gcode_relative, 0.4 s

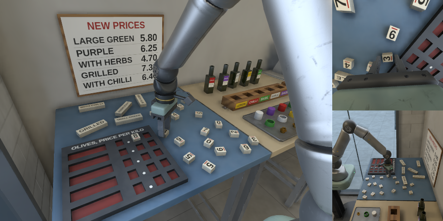R 515 13 26, 0 0 -100, -59 80 0, 39. Base. Camera 53 264 413, 76 -42 -50, -47 -88 2

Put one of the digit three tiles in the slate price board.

G91 G1 X0.0 Y0.1 Z-2.8 A0.0 B0.0 C0.0 S22.9
